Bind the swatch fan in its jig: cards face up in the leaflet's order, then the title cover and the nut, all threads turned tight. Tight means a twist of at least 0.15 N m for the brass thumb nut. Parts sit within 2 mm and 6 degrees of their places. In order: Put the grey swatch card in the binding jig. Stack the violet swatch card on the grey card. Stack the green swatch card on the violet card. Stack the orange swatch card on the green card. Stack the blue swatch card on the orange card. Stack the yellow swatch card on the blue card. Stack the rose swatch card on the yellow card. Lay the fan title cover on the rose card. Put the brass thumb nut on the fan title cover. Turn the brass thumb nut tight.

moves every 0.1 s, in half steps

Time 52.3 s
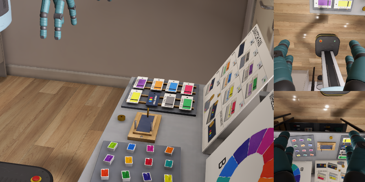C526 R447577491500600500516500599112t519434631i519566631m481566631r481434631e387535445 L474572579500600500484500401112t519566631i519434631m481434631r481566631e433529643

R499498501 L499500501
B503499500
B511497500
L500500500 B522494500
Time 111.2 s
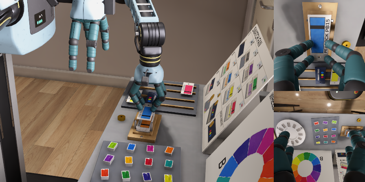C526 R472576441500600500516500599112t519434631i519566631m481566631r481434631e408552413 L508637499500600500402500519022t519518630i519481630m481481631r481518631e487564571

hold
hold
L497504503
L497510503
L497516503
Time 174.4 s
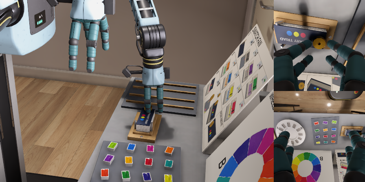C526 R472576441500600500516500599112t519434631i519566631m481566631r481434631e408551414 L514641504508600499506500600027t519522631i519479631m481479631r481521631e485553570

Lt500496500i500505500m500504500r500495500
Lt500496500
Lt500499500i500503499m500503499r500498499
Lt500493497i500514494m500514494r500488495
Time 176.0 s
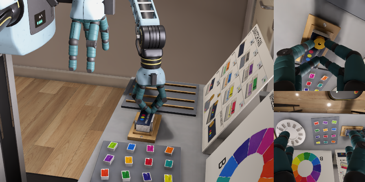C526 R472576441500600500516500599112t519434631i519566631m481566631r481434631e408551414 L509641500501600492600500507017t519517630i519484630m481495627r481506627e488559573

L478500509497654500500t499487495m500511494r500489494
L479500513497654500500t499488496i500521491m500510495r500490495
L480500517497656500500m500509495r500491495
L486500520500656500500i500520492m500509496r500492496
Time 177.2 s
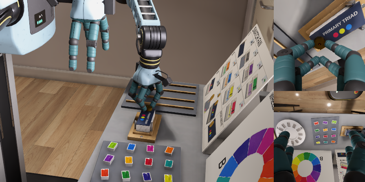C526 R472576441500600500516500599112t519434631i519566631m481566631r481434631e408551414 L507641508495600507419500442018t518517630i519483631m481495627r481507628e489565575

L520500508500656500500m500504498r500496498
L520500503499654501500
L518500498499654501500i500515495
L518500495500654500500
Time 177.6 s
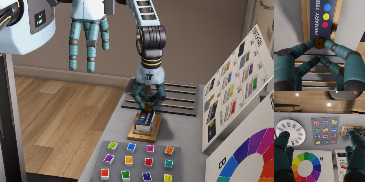C526 R472576441500600500516500599112t519434631i519566631m481566631r481434631e408551414 L510641508502600508403500524018t518517630i519483631m481494627r481507628e489566575

L515500490499656499500
L513500487499648499500
L507500490500608500500
Lt500492498i499514495m500503499
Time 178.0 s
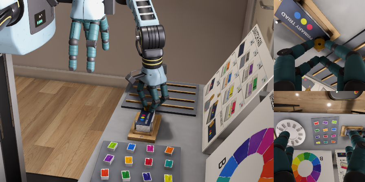C526 R472576441500600500516500599112t519434631i519566631m481566631r481434631e408551413 L513641506507600504450500587018t518517630i519483631m481494627r481507628e489566576

L500500500i499514495r500497499
Li499514495
Lt500493498i499513495m500502499r500498499
Lt500494498i499511496m500501499r500499499
Lt500497499i500506498m500501500r500499500
Lt500499500i500501500m500501500r500499500
Lt500502500i500498500m500498500r500502500
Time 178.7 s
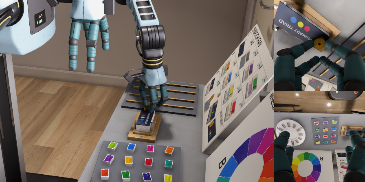C526 R472576441500600500516500599112t519434631i519566631m481566631r481434631e408551413 L513641506508600504459500591020t518518631i519482631m481494628r481508628e489566575

Lt500504500i500496500m500496500r500504500
Lt500507500i500494500m500488501r500511501
Li500493500m500487502r500512502
Lt500502500m500488502r500511502
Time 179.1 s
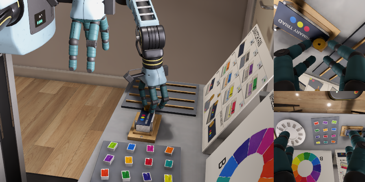C526 R472576441500600500516500599112t519434631i519566631m481566631r481434631e408551414 L513641506508600504459500591032t518524631i519476631m481483629r481518629e489566575

Li500495500m500492502r500507502
L496496504500476500500
L493494510500430500500i500499500m500497501r500503501
L489492514500388500500i500502500e499490496
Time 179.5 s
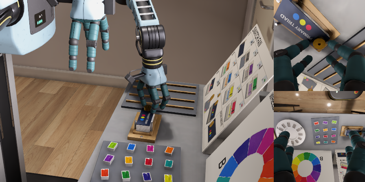C526 R472576441500600500516500599112t519434631i519566631m481566631r481434631e408551414 L513641507507600505442500581035t518524631i519473631m481477631r481523631e489566575

L485494516500364500500i500503500
L480496514501354499500
L479498510501350499500
L477500506501350499500
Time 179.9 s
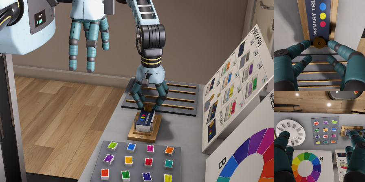C526 R472576441500600500516500599112t519434631i519566631m481566631r481434631e408551413 L510640508501600509401500514032t518524631i519476631m481477631r481524631e489565575

L477500500500350500500
L476498496500350500500
L479498493500348500500
L480498489500348500500
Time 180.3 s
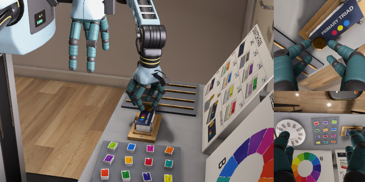C526 R472576441500600500516500599112t519434631i519566631m481566631r481434631e408551413 L506640507494600507424500435032t518524631i519476631m481477631r481524631e489565575

L486500486500350500500e500496497
L488498483500350500500e500494497
Re500500500 L494498480500350500500e497490494
L497498480500350500500
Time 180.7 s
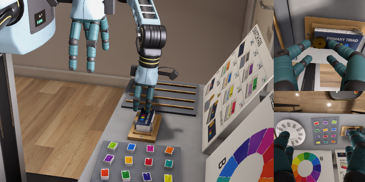C526 R472576441500600500516500599112t519434631i519566631m481566631r481434631e408551413 L505640504492600500498500400032t518524631i519476631m481477631r481524631e489564575

L503498480500350500500
L508498483500350500500
L511498486500348500500
L514500488500348500500
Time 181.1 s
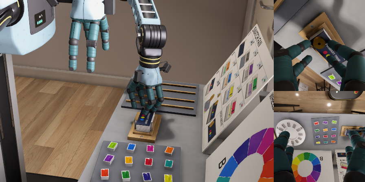C526 R472576441500600500516500599112t519434631i519566631m481566631r481434631e408551414 L506640501494600494574500432032t518524631i519476631m481477631r481524631e489562575

L517500491500348500500
L518498495500350500500
L520498500500350500500
L518498504500350500500
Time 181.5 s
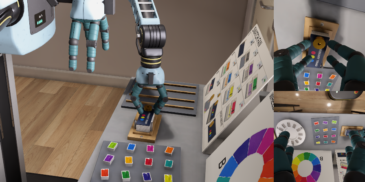C526 R472576441500600500516500599112t519434631i519566631m481566631r481434631e408551414 L510640500501600492599500510032t518524631i519476631m481477631r481524631e488560574

L518500507500350500500e490474482
L516500512500352500500e490474482
L516500515500356500500
L512500517500372500500
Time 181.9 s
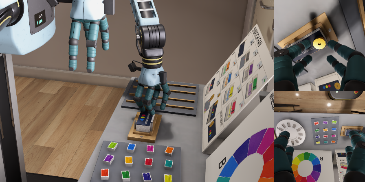C526 R472576441500600500516500599112t519434631i519566631m481566631r481434631e408551414 L513641501507600495560500580032t518524631i519476631m481477631r481524631e487555571

L507500515500398500500
L503500511500432500500
L500498506500462500500
L499500504
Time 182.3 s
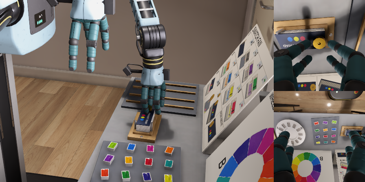C526 R472576441500600500516500599112t519434631i519566631m481566631r481434631e408551414 L514641503508600498526500597032t518524631i519476631m481477631r481524631e486554570

hold
hold
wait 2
Lt500496500i500505500m500505500r500495500
hold
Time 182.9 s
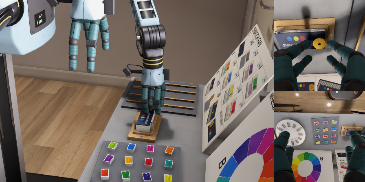C526 R472576441500600500516500599112t519434631i519566631m481566631r481434631e408551414 L514641503508600498525500597030t518523631i519477631m481477631r481523631e486554570

Lt500496500i500505500r500495500
Lt500496500i500505500m500504500r500495500
Li500505499m500505499r500495499
Lt500487495i500521491m500521491r500479491
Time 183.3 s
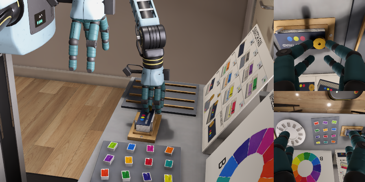C526 R472576441500600500516500599112t519434631i519566631m481566631r481434631e408551414 L513641503508600498525500597021t518518631i519481631m481483631r481517631e486554570

Lt500477488i500535479m500534480r500466479
Lt500476488i500537478m500531480r500468480
Lt500476487i500538475m500525482r500475482
Lt500472484i500543469m500529477r500471477
Lt500472483i500544467m500530476r500470476
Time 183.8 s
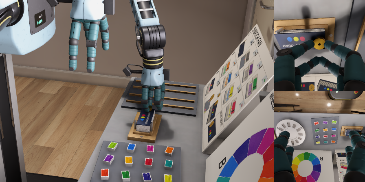C526 R472576441500600500516500599112t519434631i519566631m481566631r481434631e408551414 L514641503508600498525500597016t518516629i519483630m481495626r481505626e486554570

Lr500470475
L497500503
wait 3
L497500497501530499500
L494500494500562497500
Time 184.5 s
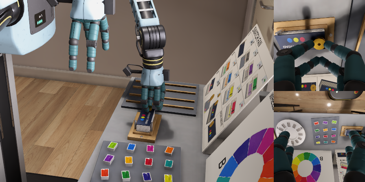C526 R472576441500600500516500599112t519434631i519566631m481566631r481434631e408551414 L513641503508600497532500595016t518516629i519483630m481495626r481505626e486554570

L490500490499592499500
L489500489499606499500
L489500492500598500500
L491500494500580500500
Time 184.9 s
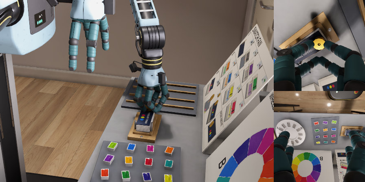C526 R472576441500600500516500599112t519434631i519566631m481566631r481434631e408551414 L512641501505600493577500564016t518515629i519483630m481495626r481505626e487556572

L494500497500550500500
L496500501500526500500
hold
L497498503
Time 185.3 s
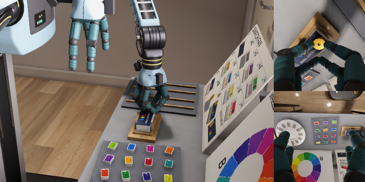C526 R472576441500600500516500599112t519434631i519566631m481566631r481434631e408551414 L511641500504600493586500551016t518515629i519483630m481495626r481505626e487558572

hold
hold
L494500500499526499500t501473485i500544466
L490500499499554499500
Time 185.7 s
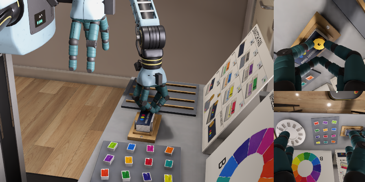C526 R472576441500600500516500599112t519434631i519566631m481566631r481434631e408551414 L511641500504600492589500545016t519515629i519483630m481495626r481505626e487558572

L487500499500582500500
L486500500500592500500
L487500502500586500500
L489500503499570499500
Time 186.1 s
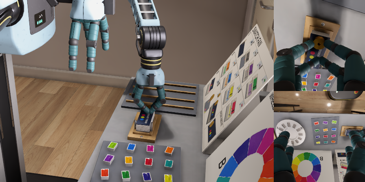C526 R472576441500600500516500599112t519434631i519566631m481566631r481434631e408551414 L509641500500600492600500499016t520515629i519483630m481495626r481505626e488560573

L492500503499544499500
hold
hold
L497500503500502500500
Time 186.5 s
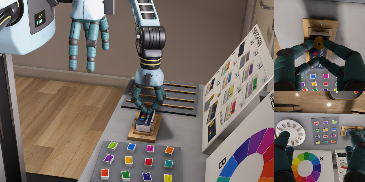C526 R472576441500600500516500599112t519434631i519566631m481566631r481434631e408551414 L508641500499600492599500485016t520515629i519483630m481495626r481505626e488561574

hold
hold
L496500504500530500500
L492500506500558500500
L490500507500570500500
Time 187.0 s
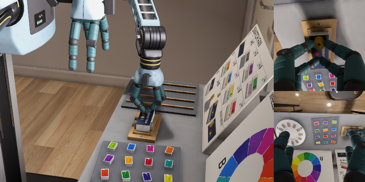C526 R472576441500600500516500599112t519434631i519566631m481566631r481434631e408551414 L508641500497600492594500467016t520515629i519483630m481495626r481505626e488561574

L490498507499564499500
L493498507499544499500
hold
L497500503
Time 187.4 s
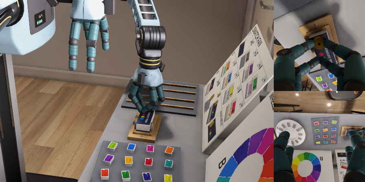C526 R472576441500600500516500599112t519434631i519566631m481566631r481434631e408551414 L507641500496600493584500446016t520515629i519483630m481495626r481505626e488562574

Lt499473485i501544465
hold
hold
hold
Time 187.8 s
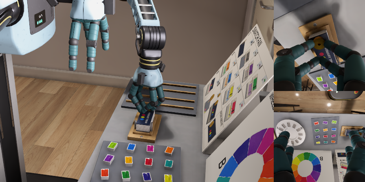C526 R472576441500600500516500599112t519434631i519566631m481566631r481434631e408551414 L507641500495600493584500445016t519516629i519484630m481495626r481505626e488562574

hold
L496498504500518500500
L494498506500534500500
L494498506500540500500
